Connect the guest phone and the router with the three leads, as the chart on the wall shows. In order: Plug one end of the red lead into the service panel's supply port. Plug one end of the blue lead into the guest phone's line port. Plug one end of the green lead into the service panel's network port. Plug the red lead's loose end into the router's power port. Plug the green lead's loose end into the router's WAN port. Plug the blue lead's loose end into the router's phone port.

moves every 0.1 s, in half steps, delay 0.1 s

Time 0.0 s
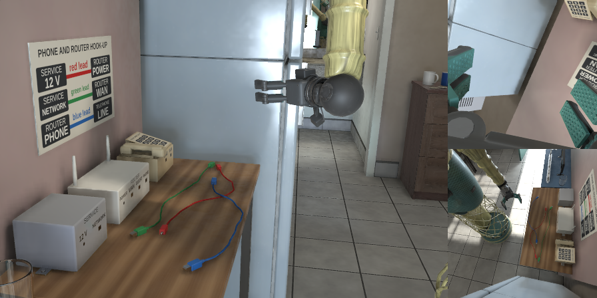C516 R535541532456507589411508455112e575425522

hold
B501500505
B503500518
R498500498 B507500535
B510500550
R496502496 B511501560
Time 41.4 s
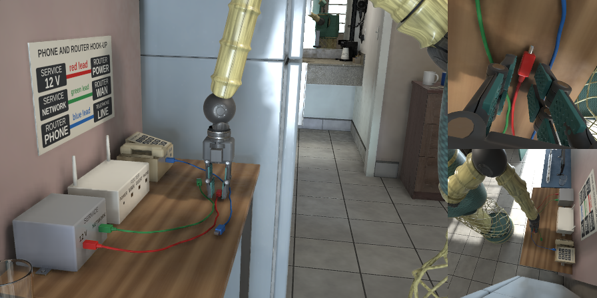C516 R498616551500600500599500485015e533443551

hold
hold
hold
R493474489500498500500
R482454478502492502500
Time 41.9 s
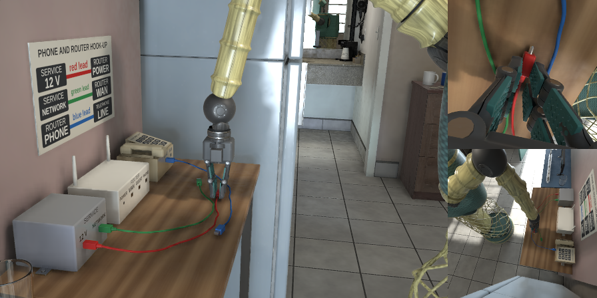C516 R498615550500600500599500486013e534442550

R469454465503474508500
R462472454503454514500
R459488448505446513500
R457494448505444511500
R457494448505442507500
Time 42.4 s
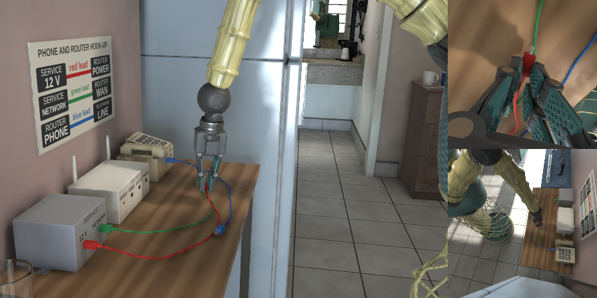C516 R488608538490600502596509525013e536437541

R459496446504442502500e492512501
R459498448504442500500e489516507
R457500448504442500500e489518507
R455498448504442500500e487520507
R457498448504444500500e487524513
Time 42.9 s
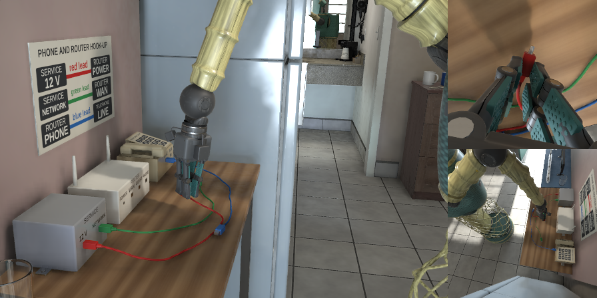C516 R476607524489599500569507572013e533441541

R457500448504444498500e484532525
R454500452505444494500
R450500457505444488500
R449498463503448486500
R448500479501462488500
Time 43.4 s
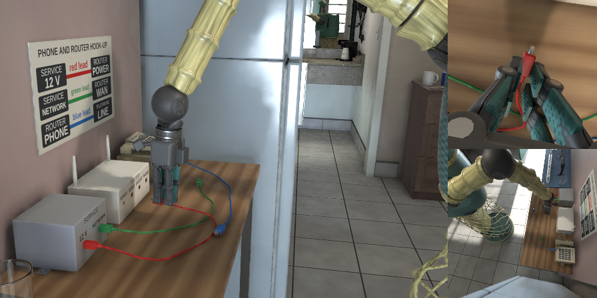C516 R464607511497600500525500597013e527453549

R450500493501478494500
R470500501500492498500
R490498499
hold
hold
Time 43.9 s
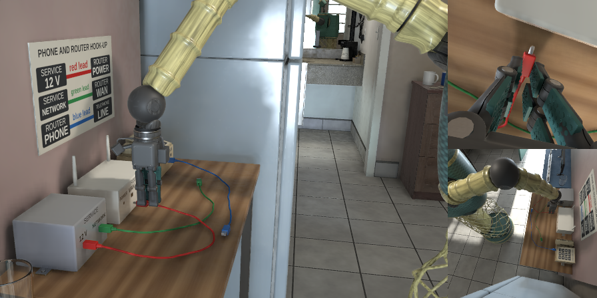C516 R457607511500600500515500599013e525459552

hold
R489502493500500502500e498508502
R479500488500500504500
R479500492
R482500496
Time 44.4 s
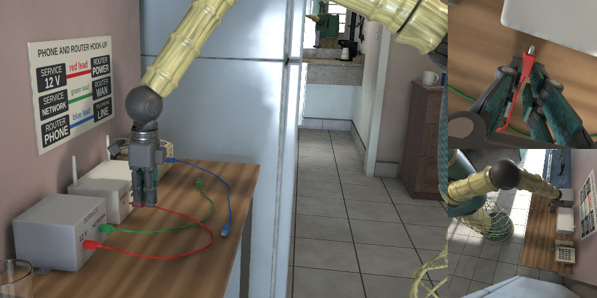C516 R453607509498600500515500599013e524460551

R484500501
R486498503
R486498503
R486498503
R486500503
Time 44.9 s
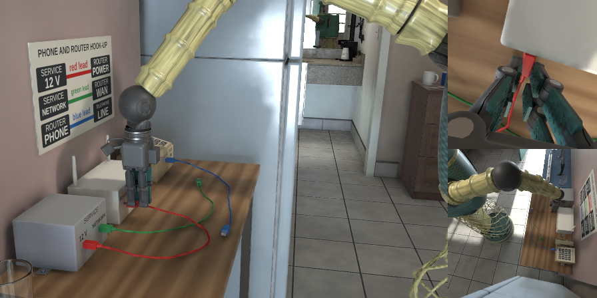C516 R450607509499600500515500599013e523463551

hold
hold
R484502503502500504500
R478502504501500506500
hold
hold
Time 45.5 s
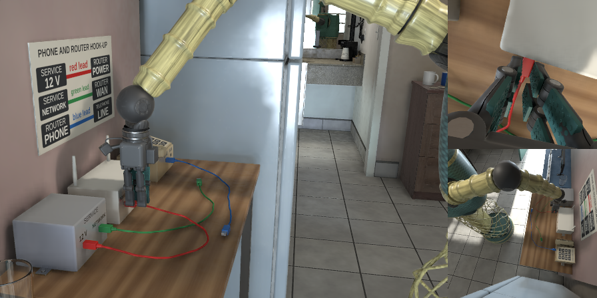C516 R449607509499600500515500599013e523463551

hold
hold
R478502504501500508500
R473504506501500510500
hold
hold
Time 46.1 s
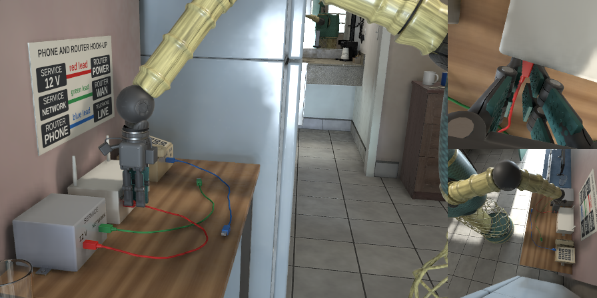C516 R449607509497600501515500599013e523463550

R490502503500500504500
R502500500500500500500
R504500500
hold
R504500498500500498500
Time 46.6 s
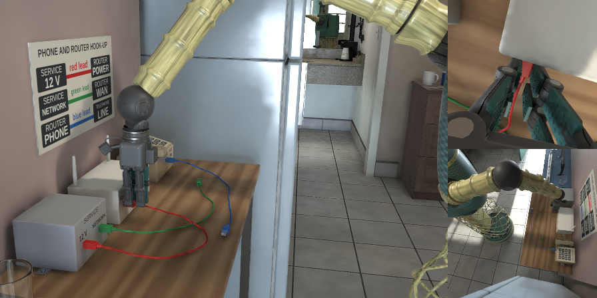C516 R449607509497600500515500599013e523462550

hold
hold
R502500500500500500514
hold
R500500500
